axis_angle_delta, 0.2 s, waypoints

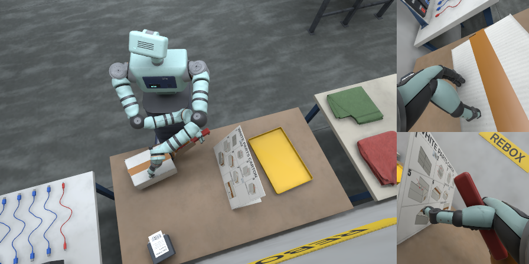R 395 250 150, 42 33 -84, 78 34 53, 11, tips 73 10 85, 18 33 58, 5 34 62. L 559 -32 136, -25 15 -96, -74 61 28, 60, tips 13 -3 104, 17 -75 105, 4 -76 105. Base. Camera 957 247 1480, -43 -2 -90, 1 100 -2

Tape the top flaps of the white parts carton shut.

right position: 0.4 -0.6 0.7; rotation: -0.85 -0.32 -0.43 2.2; gripper: 1.1; thumb: -0.1 0.2 0.1; index: 0.0 0.2 -0.6; middle: -0.1 0.2 -0.8
left position: -0.2 0.2 -0.8; rotation: 0.45 0.89 0.00 1.5; gripper: 6.6; thumb: 0.0 0.0 0.0; index: 0.0 0.0 0.0; middle: 0.0 -1.0 0.1
base: 0.0 0.0 0.0
